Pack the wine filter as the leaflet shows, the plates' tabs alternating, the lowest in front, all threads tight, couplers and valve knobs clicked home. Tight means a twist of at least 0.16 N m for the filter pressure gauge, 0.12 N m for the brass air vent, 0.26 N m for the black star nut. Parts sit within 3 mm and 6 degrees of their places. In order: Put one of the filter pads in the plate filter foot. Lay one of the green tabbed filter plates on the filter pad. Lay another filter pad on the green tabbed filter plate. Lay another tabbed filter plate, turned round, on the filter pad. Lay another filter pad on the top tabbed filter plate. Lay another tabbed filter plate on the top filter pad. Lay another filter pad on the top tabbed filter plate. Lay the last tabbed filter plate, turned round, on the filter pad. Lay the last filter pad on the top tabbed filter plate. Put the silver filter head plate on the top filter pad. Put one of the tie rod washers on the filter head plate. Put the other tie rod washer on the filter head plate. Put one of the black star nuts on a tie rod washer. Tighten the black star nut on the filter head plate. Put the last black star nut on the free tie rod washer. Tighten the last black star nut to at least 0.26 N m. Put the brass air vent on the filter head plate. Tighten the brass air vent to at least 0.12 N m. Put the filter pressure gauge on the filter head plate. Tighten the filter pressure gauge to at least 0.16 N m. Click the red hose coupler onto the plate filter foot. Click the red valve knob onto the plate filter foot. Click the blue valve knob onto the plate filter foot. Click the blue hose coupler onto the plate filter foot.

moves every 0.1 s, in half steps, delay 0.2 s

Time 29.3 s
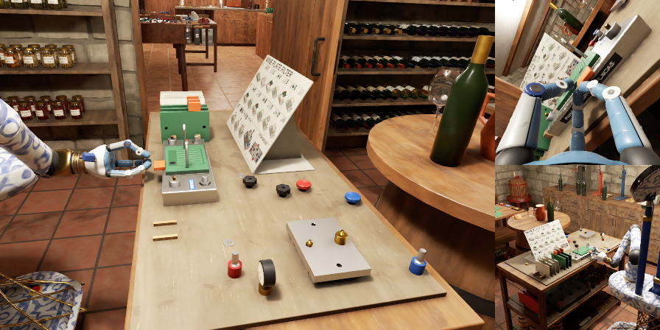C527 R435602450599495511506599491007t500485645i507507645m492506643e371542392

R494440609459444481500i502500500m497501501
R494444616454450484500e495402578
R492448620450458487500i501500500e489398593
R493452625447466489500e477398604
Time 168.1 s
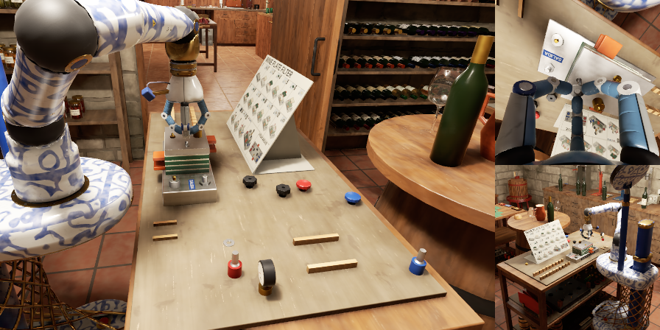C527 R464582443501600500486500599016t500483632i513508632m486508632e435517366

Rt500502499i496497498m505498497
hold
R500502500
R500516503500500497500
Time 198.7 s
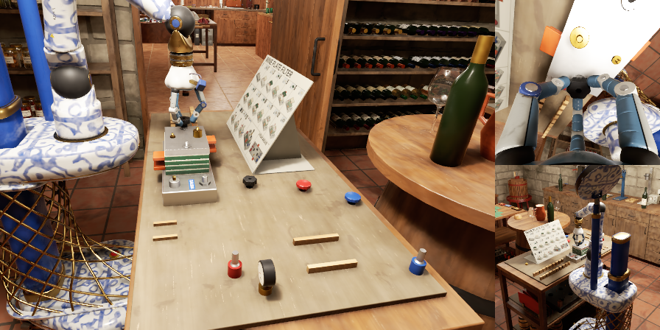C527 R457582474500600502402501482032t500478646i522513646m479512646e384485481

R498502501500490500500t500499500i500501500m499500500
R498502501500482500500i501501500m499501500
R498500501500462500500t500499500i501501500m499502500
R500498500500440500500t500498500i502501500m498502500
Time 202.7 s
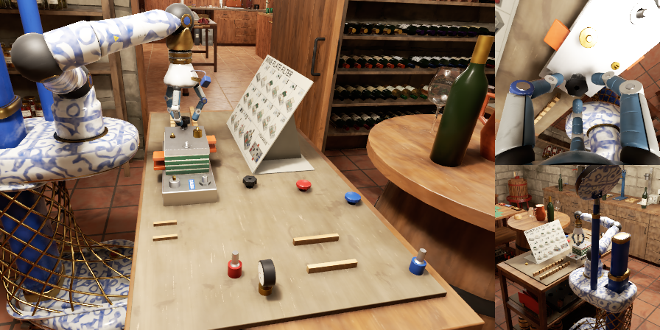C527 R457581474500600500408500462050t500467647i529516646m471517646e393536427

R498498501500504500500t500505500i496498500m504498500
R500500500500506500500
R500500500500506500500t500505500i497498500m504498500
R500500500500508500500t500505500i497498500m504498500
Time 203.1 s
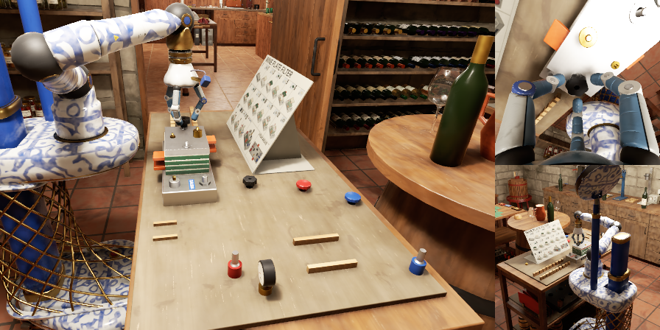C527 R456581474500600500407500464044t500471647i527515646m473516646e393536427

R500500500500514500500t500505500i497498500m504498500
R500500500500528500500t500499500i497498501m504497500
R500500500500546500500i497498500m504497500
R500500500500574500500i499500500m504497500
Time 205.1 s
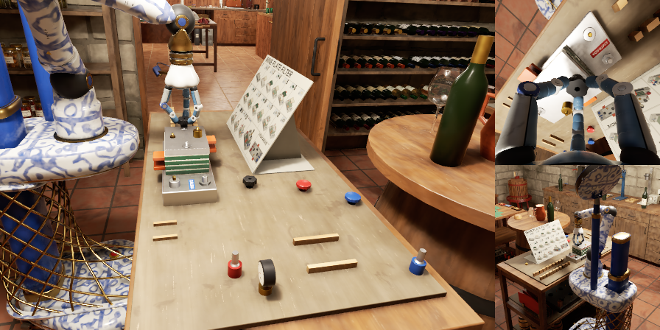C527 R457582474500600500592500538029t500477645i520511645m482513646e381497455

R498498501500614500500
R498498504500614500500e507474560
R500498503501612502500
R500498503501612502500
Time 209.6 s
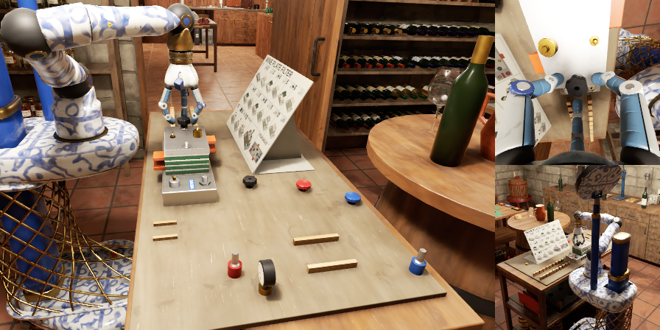C527 R457582474500600500405500532050t500467646i529516646m471517647e388525430

R500500500500394500500e522548486
R500500500500432500500
R500500500500474500500
R498500501
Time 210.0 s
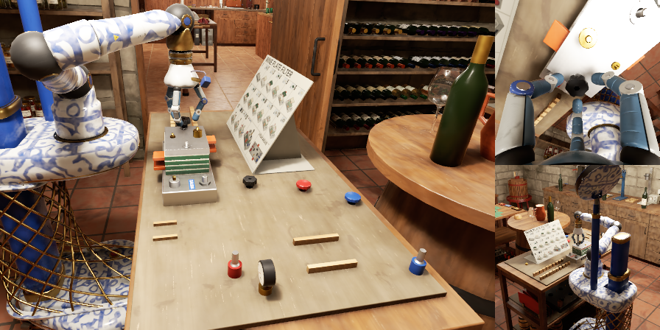C527 R457582474500600500410500457050t500467646i529516646m471517647e392536427

hold
Rt500502500i498499500m503499500
R500500500500502500500t500505500i496498500m504498500
R500500500500504500500m504498500
R500500500500506500500t500505500i496498500m504497500
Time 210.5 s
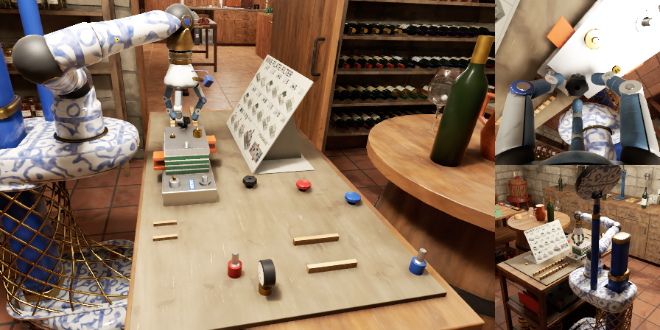C527 R456582474500600500412500453048t500468646i528516646m472516647e393537426

R500500500500506500500t500505500i497498500m504497500
R500500500500508500500t500505500i497498500m504497500
R500498500500514500500t500499500i497498501m505498500
R500498500500528500500i496498501m505498500
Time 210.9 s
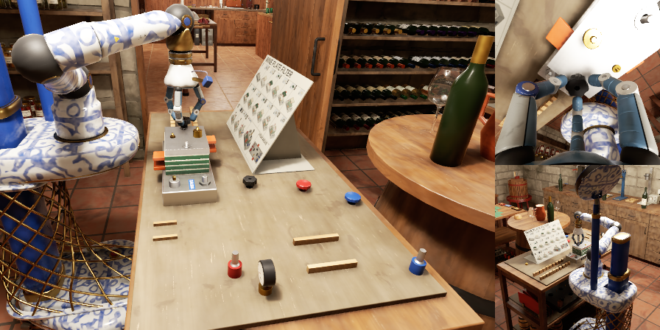C527 R457582474500600500410500456037t500474647i524513646m477513647e393537427

R500500500500546500500t500502499i499500499m501499499
R500500500500574500500t500517494i483491491m517490491e489472508
R500500500500598500500t500529486i470483479m530481478
R500500500501612502500t500534480i462479470m538477469
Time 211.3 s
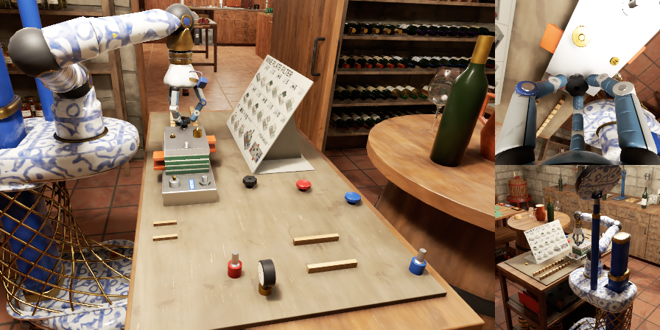C527 R457582474500600500402500481035t500473647i522512647m479513647e392534427

R499498498501616502500t500534479i462478469m538476467
R499498498500616500500i462479470e479448525
R497496500498616501500t500533480m537476468
R497496500498616501500
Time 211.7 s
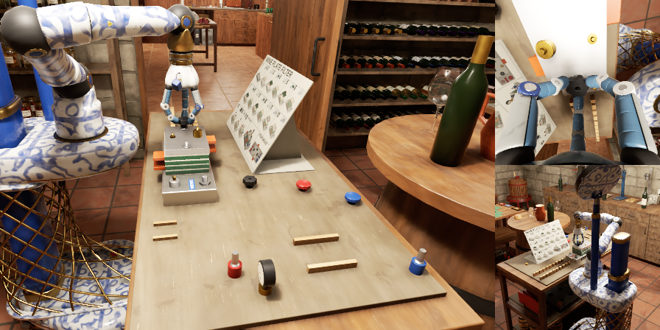C527 R457582474500600500418500557029t500477646i521511645m482513645e388524431

R497498500500616500500e482448536
R497496500500614500500
R497496500501614502500
R497498502501616502500
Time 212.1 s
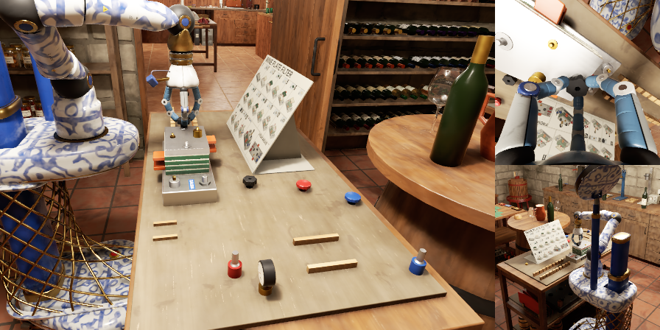C527 R457582474501600500487501599029t500477646i520511645m482513645e384513438

R497498502500616500500e488448551
R497496502500616500500
R497498502501616502500
R497498502501614502500i461480470
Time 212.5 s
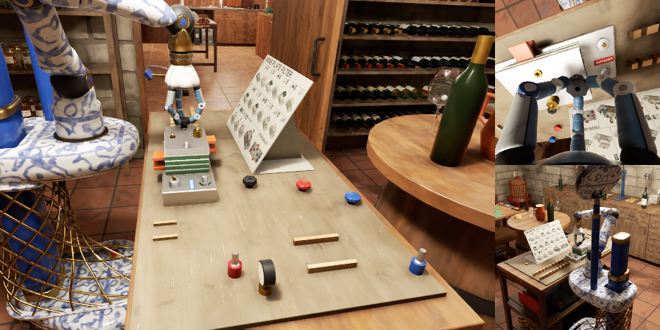C527 R457582474500600499564500576029t500477646i520511645m482513645e382502448

R498498504500614500500e499460566
R498498504500616500500
R498498504500616500500
R500498503501616502500e506472562
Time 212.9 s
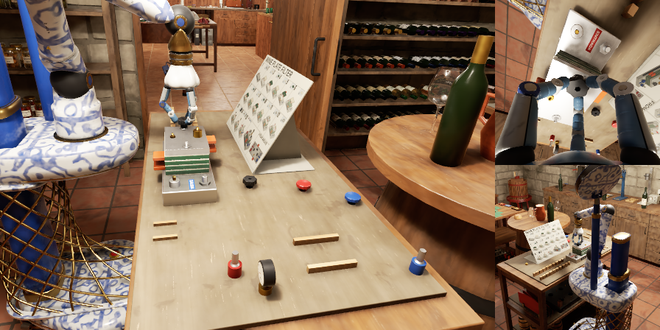C527 R457582474500600499600500504029t500477645i520512645m481513645e381493461

R500498503501614502500
R500498503500614500500e507484550
R500498503498616501500
R500498503500616500500
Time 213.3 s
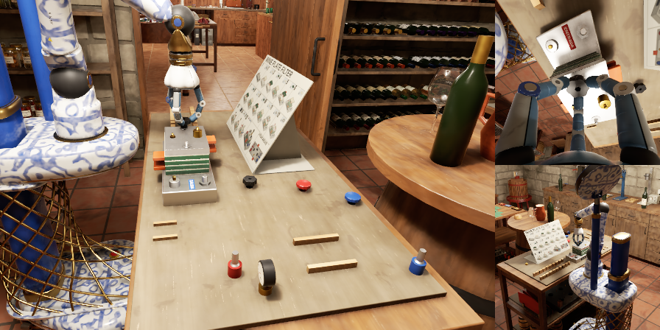C527 R457582474500600500570500429029t500478645i520512645m482513645e382487474

R500498503500614500500e505492531
R500498503500614500500
R501498502500608500500
R501498502500570500500
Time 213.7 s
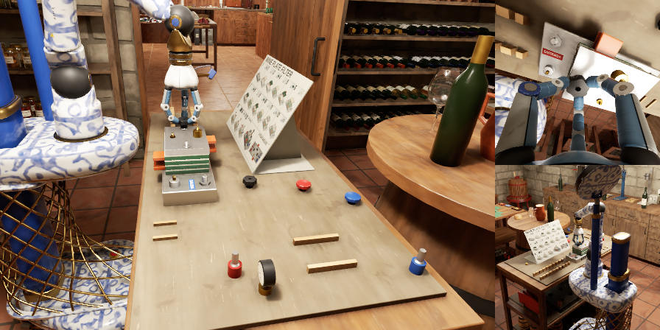C527 R456582474500600500494500400029t500478645i520512645m482513645e383485482

hold
hold
hold
R501498502500498500500t500518492i478489489m522486488
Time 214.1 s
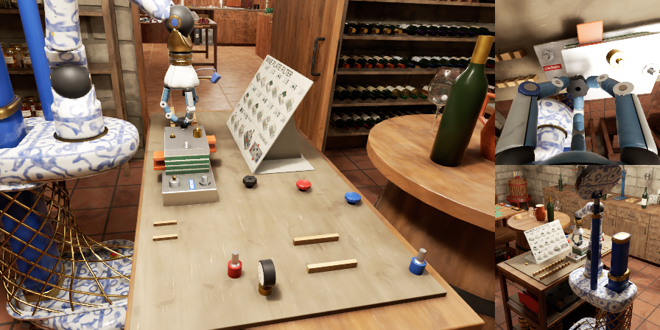C527 R457582474500600500455500411029t500478645i520512645m482513645e384484485

R501498502500496500500t500499500i499500500m501500500
R500498500500490500500i501500500m499500500
R500500500500480500500t500498500i501500500m499500500
R500500500500460500500t500499499i501500499m499500499
R500500500500440500500t500498499i502500499m499501499e495504484
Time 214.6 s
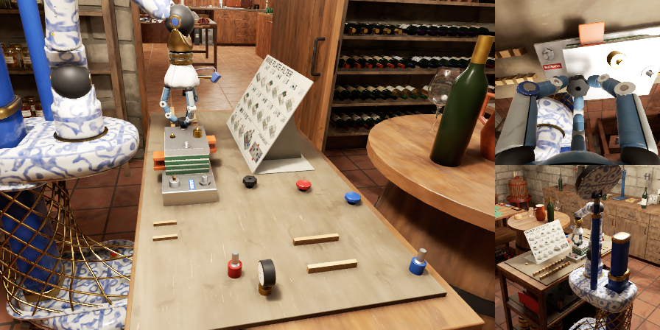C527 R457582474500600500459500409034t500475646i522514646m479514646e384484485

R500500500500416500500t500493500i506502500m494504500
R500500500502398499500t500493501i507503501m493504500
R500500500502388499500i504502501m494502501e495506469
R500500500500386500500
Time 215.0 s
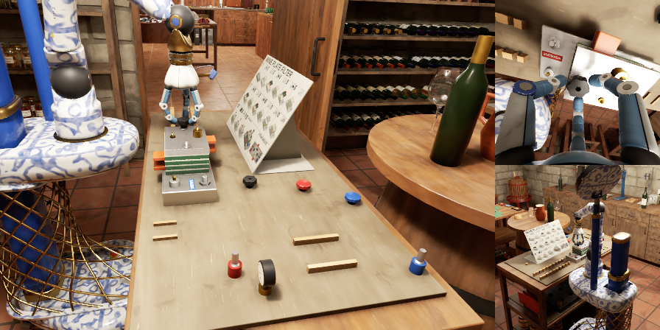C527 R457582474500600500508500400042t500471645i526515646m476516646e384485483

R499500498500386500500e492512456
R500500500500388500500
R500498500502388499500e492522442
R500498500500388500500
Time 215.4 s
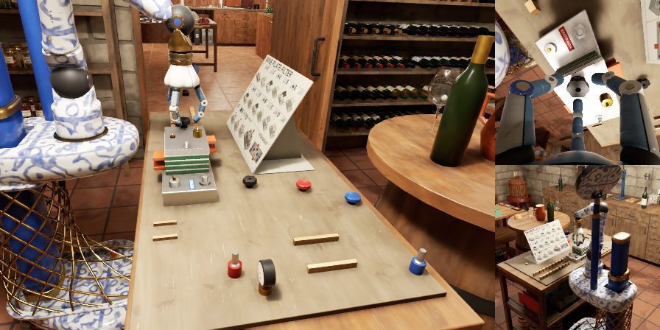C527 R457582474500600500578500438050t500468646i529516646m471517647e382486476

R500500500500386500500e496532434
R500500500500386500500
R499500498500388500500
R500500500500388500500e501544434
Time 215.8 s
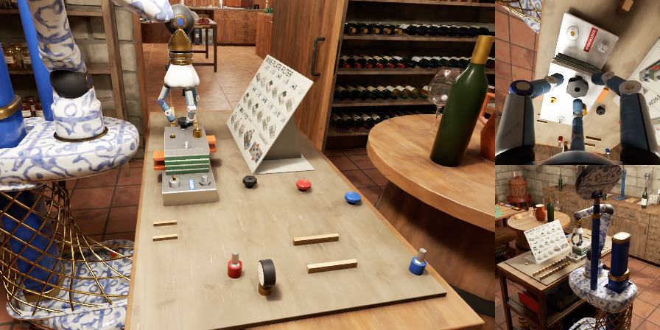C527 R457582474500600500599500515050t500468646i529516646m471517647e381491463

R500500500500386500500
R500500500500386500500
R498500501500388500500
R500500500500388500500e512556446
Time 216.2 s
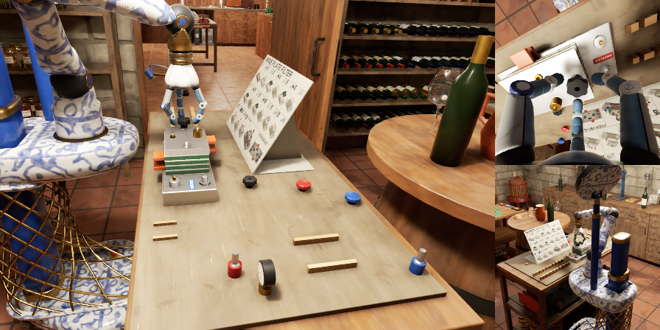C527 R457582474500600500557500582050t500468646i529516646m471517647e381501450

R500500500500388500500
R500500500500386500500
R500500503500386500500
R500502500500386500500
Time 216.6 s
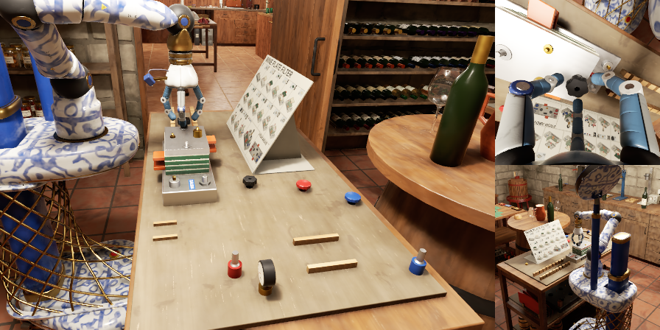C527 R457582474500600500479500598050t500468646i529516646m471517647e383512439

R500502500500388500500e521556467
R500500500500388500500
R500500500500388500500
R500500500499386498500
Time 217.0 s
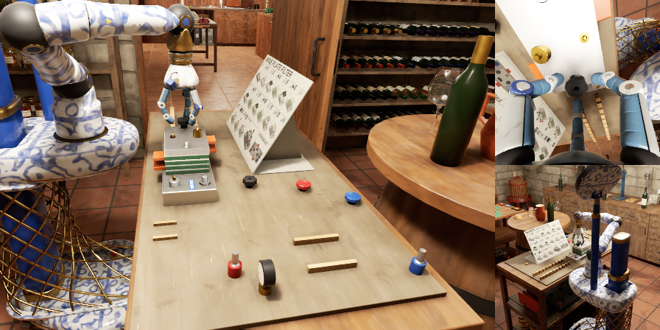C527 R456582474500600500414500551050t500468646i529516646m471517647e387523432

R500500500502386499500e521552482
R500500500500394500500
R500500500500432500500
hold
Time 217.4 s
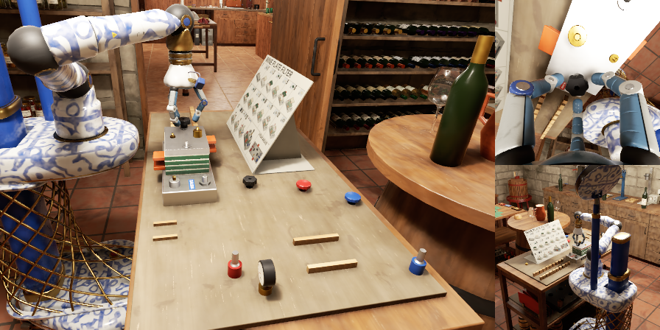C527 R457582474500600500404500472050t500468646i529516646m471517647e391533427

R500500500
hold
hold
hold
R500500500500502500500t500504500i496498500m504497500
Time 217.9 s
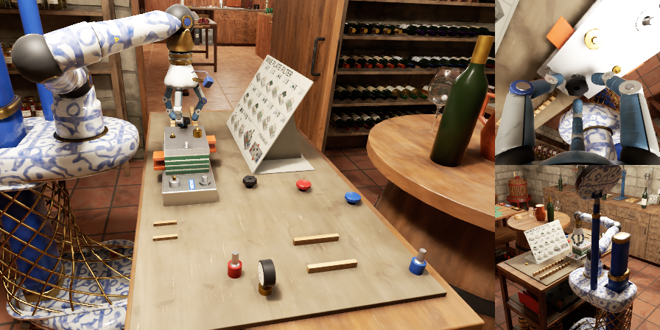C527 R457582474500600500411500453050t500468646i529516646m471517647e393537426

R500500500500504500500
R500500500500504500500t500504500i496498500m504497500
R500500500500506500500t500504500i496498500m505497500
R500498500500508500500t500504500i496498500m505498500
R500498500500514500500t500504500i496498500m505498500
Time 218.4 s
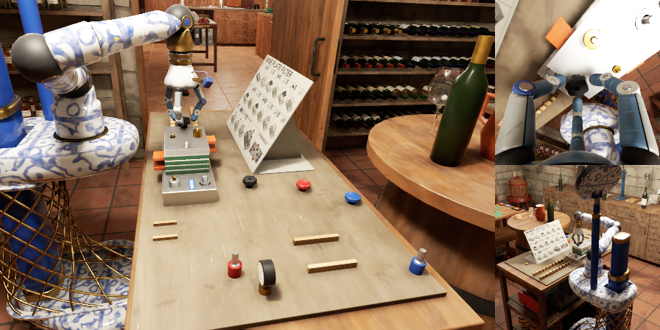C527 R457582474500600500411500455042t500471646i525514646m475514647e393536426

R500500500500528500500t500499500i496498500m505497500
R500500500500546500500t500501500i499500500m501499500e494486505
R500500500500572500500t500513495i484491492m516490492
R500500500500596500500t500527487i469483480m530481479
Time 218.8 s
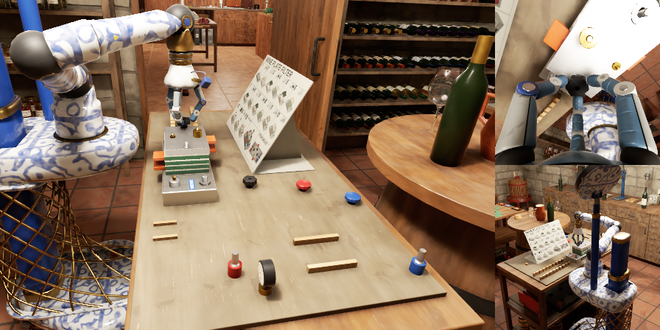C527 R457582474500600500406500466035t500474647i522513647m479513647e392535427

R500500500498608501500t500535479i460477467m539476466e481452519
R500498500500610500500i461478468
R500498500500610500500t500533480i462479469
R498498501500610500500i462478469e482450526
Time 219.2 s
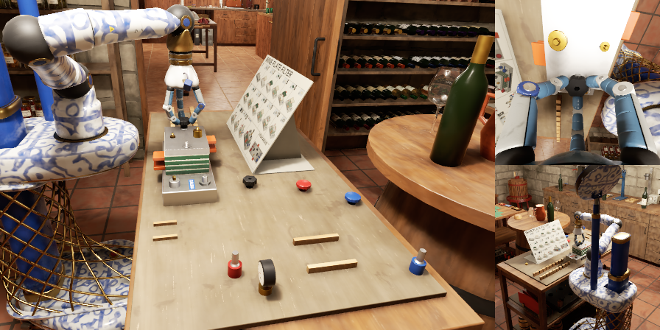C527 R457582474500600500404500528030t500476646i520511646m481512646e389527430

R500498500501610502500
R498498501501610502500
R498498501498610501500e486448538
R498498501498610501500
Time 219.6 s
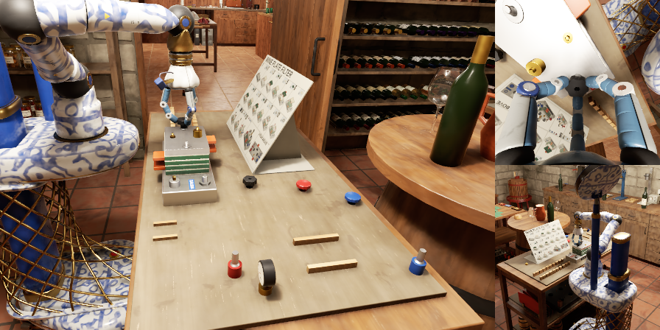C527 R457582474500600500452500588030t500476645i520512645m481512646e385517435

R498498501500610500500
R498498501500610500500
R498498501501610502500e491454552
R498498501501610502500
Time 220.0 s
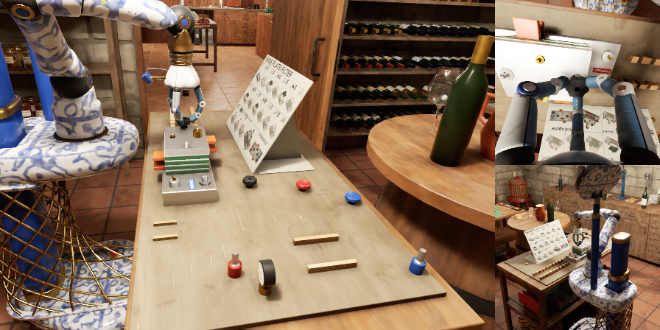C527 R457582474500600500530500595030t500477645i520512645m481512646e382506444

R498498501500610500500
R498498501498610501500e498458561
R498498501501610502500
R498498501501610502500
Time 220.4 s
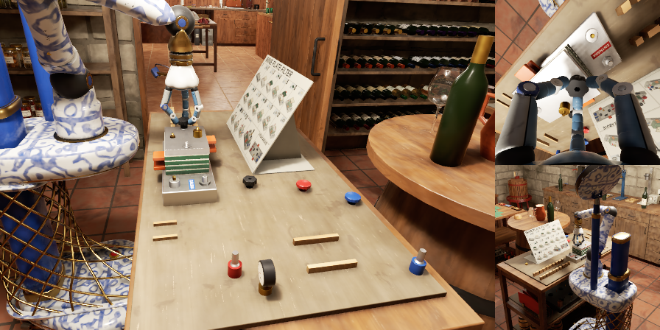C527 R457582474500600500589500545030t500477645i519512645m481512646e381496456

R497498502500610500500e504470562
R498498504500610500500
R498498501501610502500
R500498503500608503500e508486548
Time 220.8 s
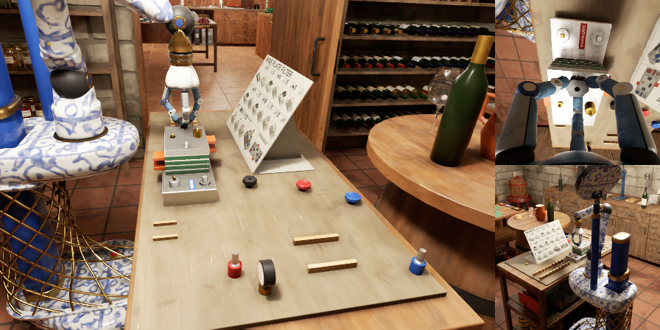C527 R457582474500600500595500468030t500477645i519512645m481512646e381489469

R500498503498608501500
R498498504500610500500e505490534
R498498504500610500500
R500500503501610502500
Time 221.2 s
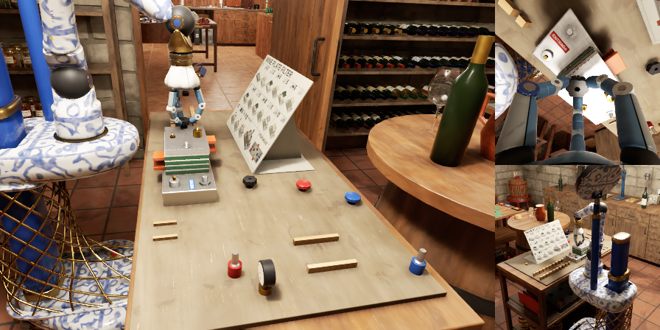C527 R457582474500600499544500410030t500477645i520512645m481512646e383486479

R500500503501610502500
R500498503500610500500e502498516
R500500503498610501500
R500500503500610500500
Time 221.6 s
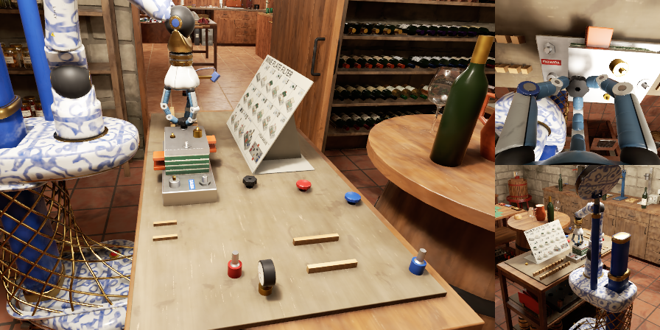C527 R457582474500600500466500406030t500477645i520512645m481512646e384484484

R500500503501608502500
R500500503500602500500
R500500503500566500500
R500500503500526500500
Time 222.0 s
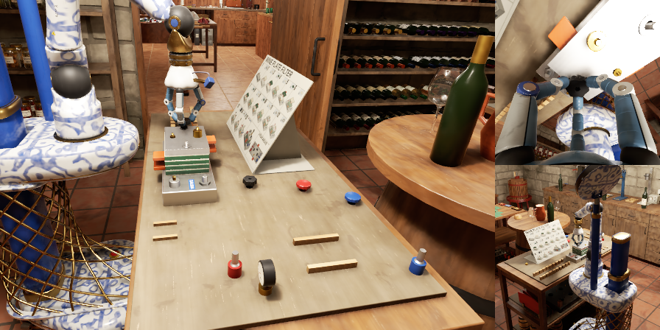C527 R457582474500600500409500458030t500477645i520512645m481512646e385484487

hold
Rt500531481m537475467
Rt500525487i469482479m530480478
R500500503500496500500t500509497i488493495m512492495
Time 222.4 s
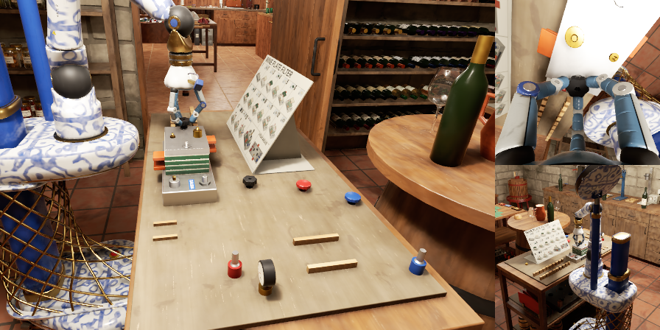C527 R457582474500600500401500487030t500477645i520512645m481512646e385484488

R500500503500492500500t500499500i500500501m500501500
R500500503501488502500t500499500i501500500m499501500
R501500502501480502500t500499500i501500500
R501500502500460500500t500499499i501500499m499501499e499502488
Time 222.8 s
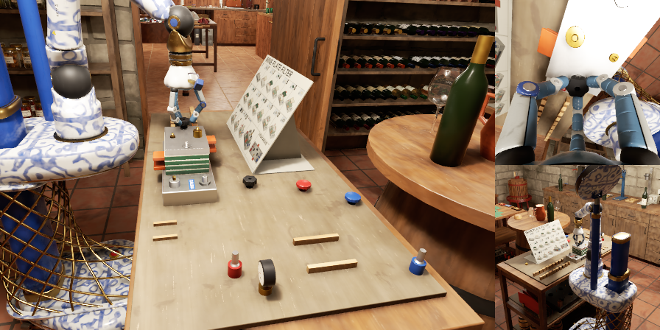C527 R457582474501600500401500486032t500475646i521513646m480512646e385484489

R500500500500438500500t500494500i505502499m494504500
R499500498502414499500t500493500i506503499m493504500
R500500500502396499500t500495501i506503500
R500500500500386497500i503502501
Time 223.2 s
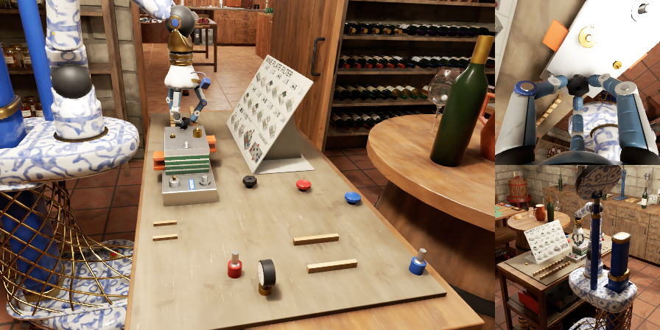C527 R457582474500600500409500460038t500473645i524514646m478514646e385484487

R500500500500384500500t500499501e496504481
R500500500500384500500
R500500500502384499500e494504475
R500500500502384499500
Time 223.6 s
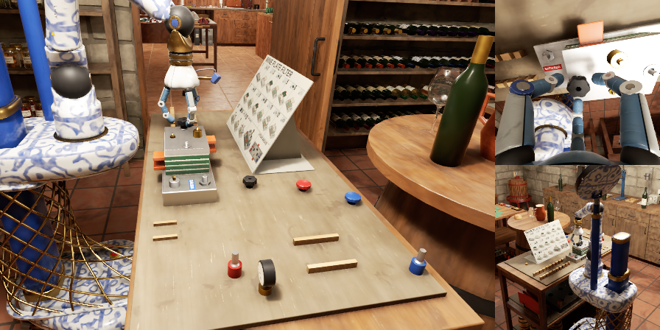C527 R457582474500600500464500407050t500468646i529517646m472517646e384484485

R499498498500384500500e492508466
R500498500500384500500
R500500500502386499500e491514454
R500500500502386499500
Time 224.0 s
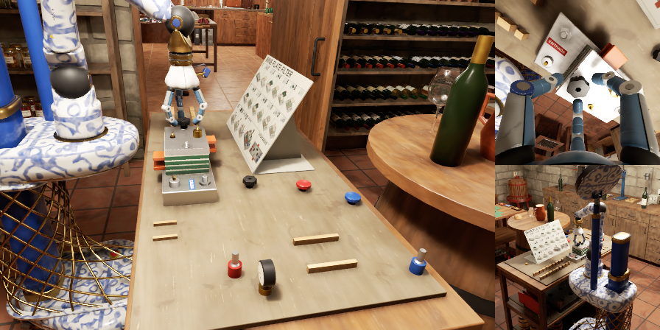C527 R457582474500600500546500411050t500467647i529517647m472517646e383486479

R500500500500384500500e492524439
R500500500500384500500
R500500500502384499500
R500500500500386500500e497538432
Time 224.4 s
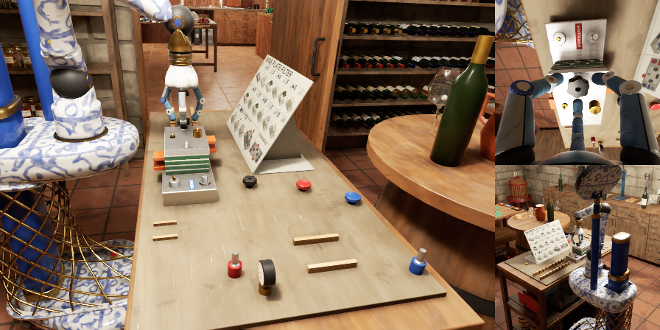C527 R456582474500600500597500474050t500467647i529517647m472517646e381489469

R500500500500386500500
R502500499500384500500
R500500500500384500500
R498500501500384500500e508554440
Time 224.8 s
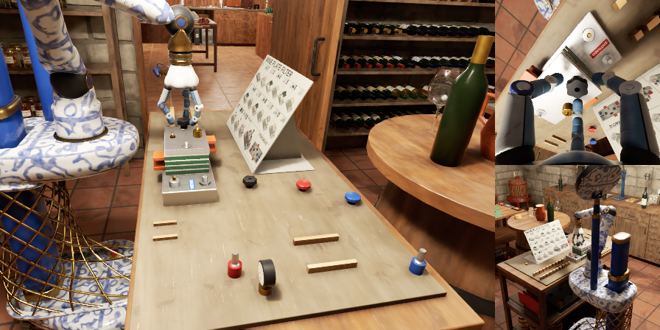C527 R457582474500600500584500555050t500467647i529517647m472517646e381497454

R500500500500386500500
R500500500500386500500
R500500500500384500500
R500502500500384500500
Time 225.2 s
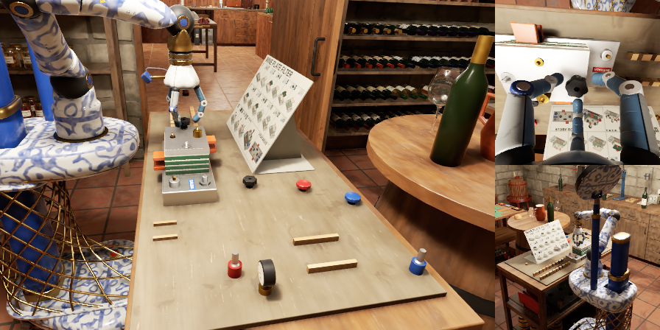C527 R457582474500600500515500599050t500467647i529517647m472517646e383508442

R500500500500386500500e519558461
R500500500500384497500
R500500500502384499500
R500500500500384500500
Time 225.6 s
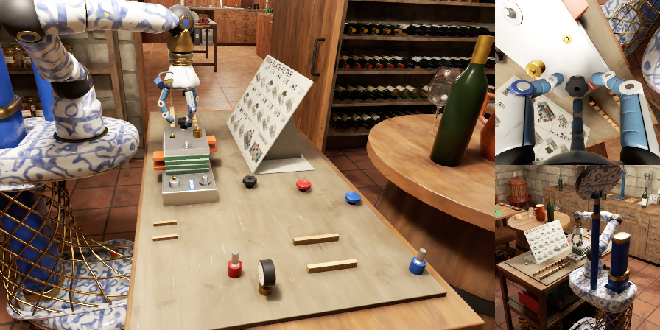C527 R457582474500600500437500578050t500467647i529517647m472517646e386519434

R500500500499384498500
R500502500499386498500e524552482
R500502500500392500500
R501500502500430500500
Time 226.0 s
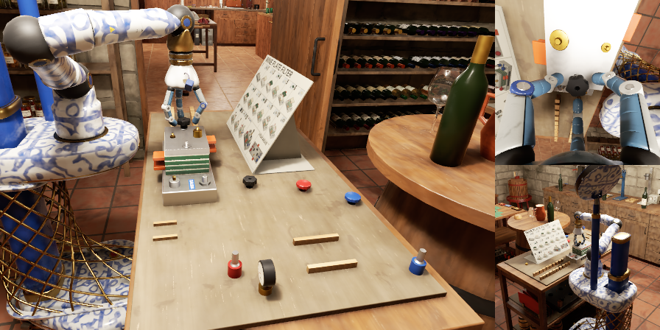C527 R457582474500600500400500505050t500467647i529517647m472517646e390530429

hold
hold
hold
Rt500503500i498498500m501499501
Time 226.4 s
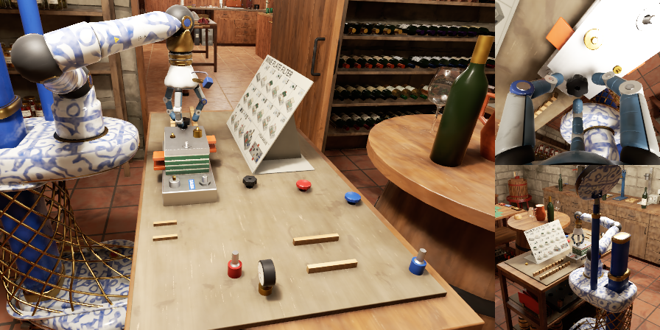C527 R457582474500600500411500455050t500467647i529517647m472517646e393537426

R500500500500504500500t500505500i496497500m503498501
R500500500500506500500t500505500i496497500m503497500
R500500500500506500500t500505500i495498500m505497500
R500500500500508500500t500505500i495498500m505497500
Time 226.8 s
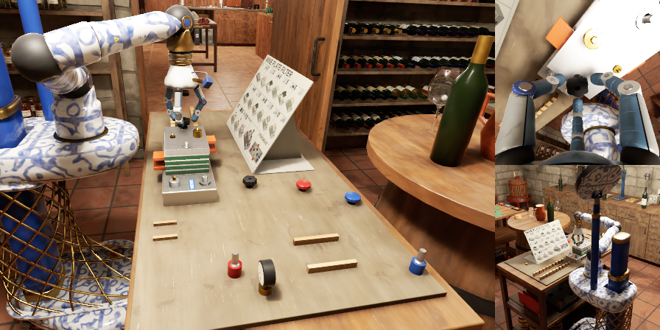C527 R457582474500600500410500457045t500471647i527515647m473516647e393536426

R500500500500514500500t500505500i495498500
R499500498500528500500t500501500i496497500m505497500
R499500498500546500500t500499500i500499500m505497500
R498498501498574501500t500502499i498499499m502499499e490472510
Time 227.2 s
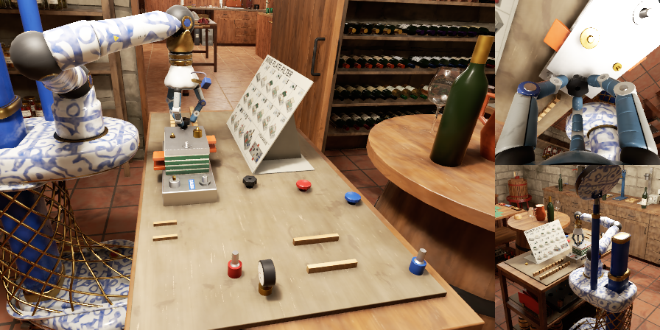C527 R457582474500600500407500464035t500475647i522513647m478513647e392536427

R500498500498600501500t500517493i482491491m516489491
R502500499500612500500t500529486i469483480m528482480
R500498500500616500500t500537477i459477466m539475466
R500498500500616500500i461477467e481448524
